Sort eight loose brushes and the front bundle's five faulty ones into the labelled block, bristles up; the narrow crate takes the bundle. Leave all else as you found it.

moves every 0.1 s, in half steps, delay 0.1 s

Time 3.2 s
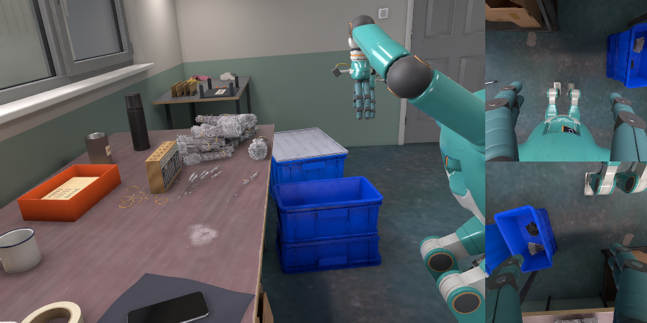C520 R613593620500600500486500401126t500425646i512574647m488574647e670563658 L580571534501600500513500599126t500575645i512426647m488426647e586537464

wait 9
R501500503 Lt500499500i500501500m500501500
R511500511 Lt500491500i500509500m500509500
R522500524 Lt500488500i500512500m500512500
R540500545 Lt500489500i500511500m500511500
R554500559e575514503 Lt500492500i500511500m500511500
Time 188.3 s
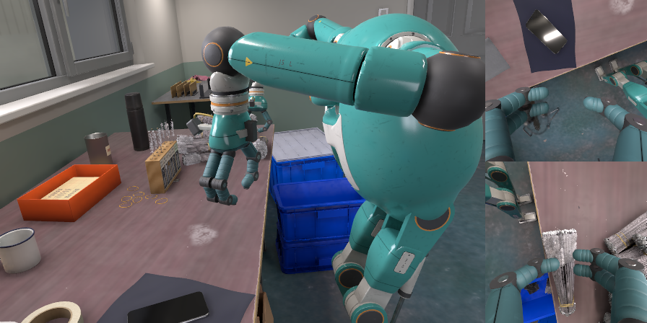C520 R502607616494597477402498519017t500482629i512517631m488517631e569513642 L489570395500600500551500586046t500532630i512469631m488469631e556525364

hold
hold
hold
hold
hold
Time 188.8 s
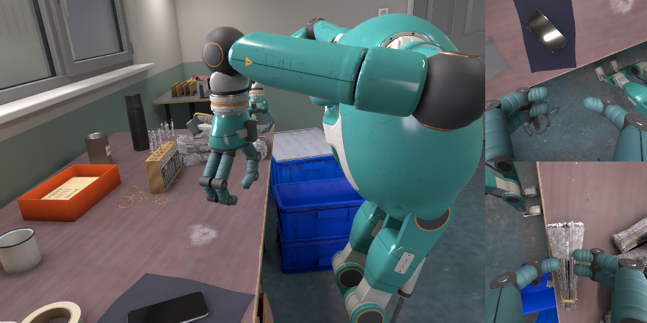C520 R503607617497598479401500517017t500482629i512517631m488517631e569514642 L489570395500600500551500586046t500532630i512469631m488469631e556525364

R498514495502502501500
R497528492
R499528493
R498522495
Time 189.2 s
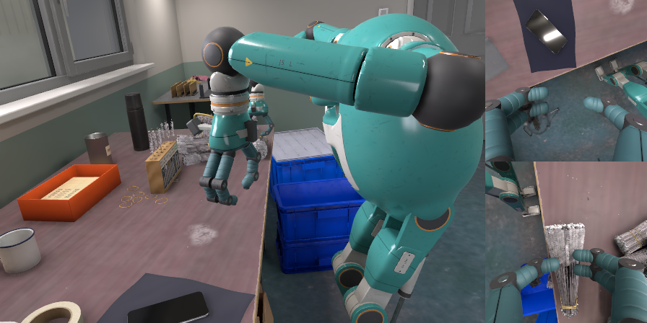C520 R502612616496598480402500518017t500482629i512517631m488517631e568519643 L489570395500600500551500586046t500532630i512469631m488469631e556525364

R500520496
R500516496
R501510498
hold
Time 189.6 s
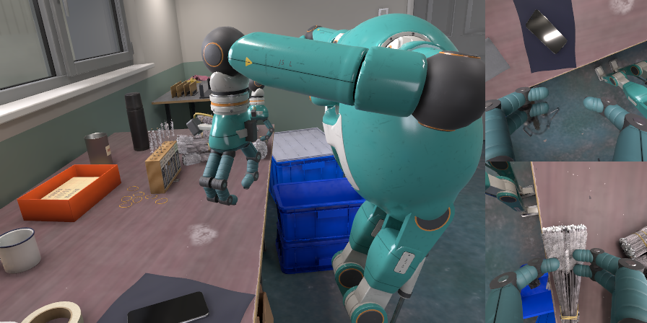C520 R502615615496598480402500518017t500482629i512517630m488517630e568522643 L489570395500600500551500586046t500532630i512469631m488469631e556525364

Rt500499500
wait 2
R500506500
R500508500t500499501
Ri500501501
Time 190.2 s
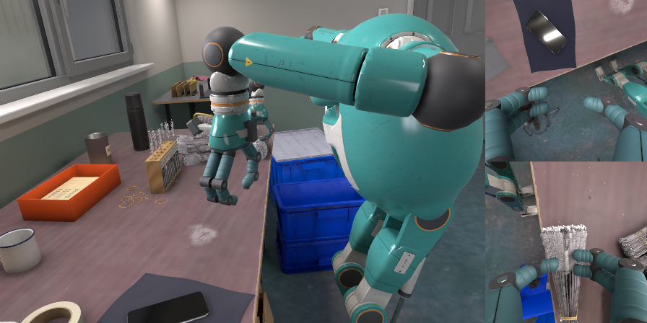C520 R502615615496598480402500518017t500482629i512516630m488517630e568522643 L489570395500600500551500586046t500532630i512469631m488469631e556525364

hold
Rm500501501
hold
Rt500503501i500497501m500497501
R502504501t500504501i500496501m500496501
R502502501t500504501m500496501
Rt500504500i500495500m500495500
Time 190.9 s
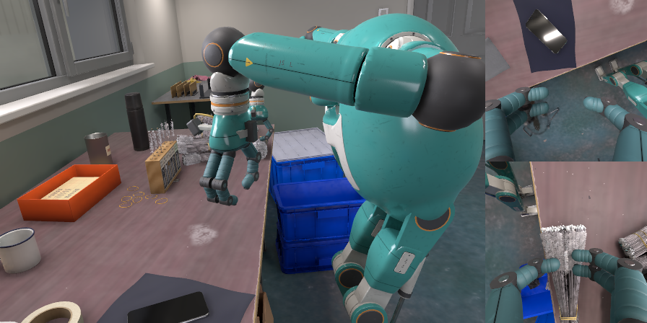C520 R502615616496598480402500518012t500485629i512514630m488514630e568522643 L489570395500600500551500586046t500532630i512469631m488469631e555525364

Rt500503500i500495500m500495500
Rt500503500i500495500m500495500
Rt500498500i500500501m500495500
Rt500501499i500499499m500499499
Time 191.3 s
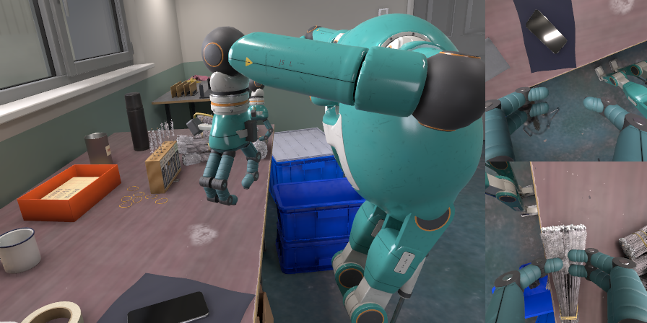C520 R502615616496598480402500518005t500487629i512510631m488510631e568522643 L489570395500600500551500586046t500532630i512469631m488469631e556525364

Rt500502498i500499498
R503502499498500499500i500499499
R501498498496500494500t500504499i500498500m500498500
R500496496496498490500m500498500
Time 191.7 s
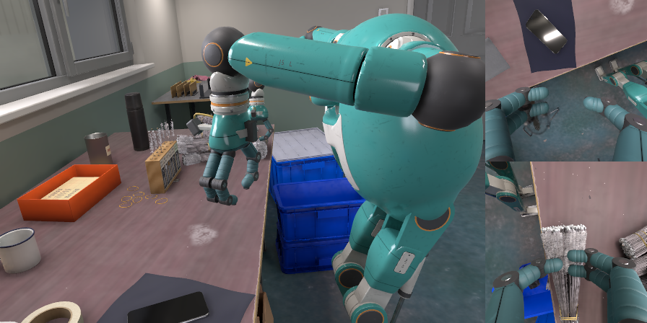C520 R502615615497598479402500518006t500487628i512510630m488510630e568523643 L489570395500600500551500586046t500532630i512469631m488469631e556525364

R496494488m500497499
R496494483i500497498
R498496488i500496498m500496498
Rt500504498
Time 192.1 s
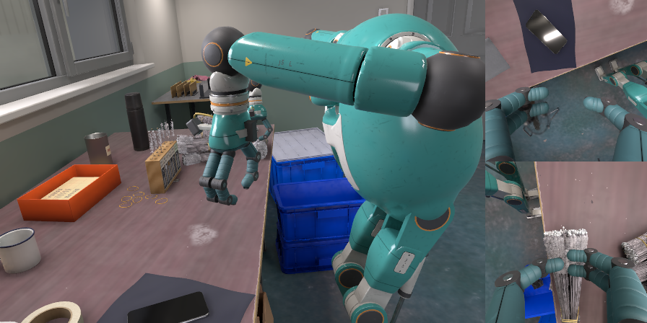C520 R502614613501597477402505517004t500488629i512509630m488509630e567524643 L489570395500600500551500586046t500532630i512469631m488469631e556525364

hold
Rt500505497i500496498m500496498
Rt500506497i500495498
hold
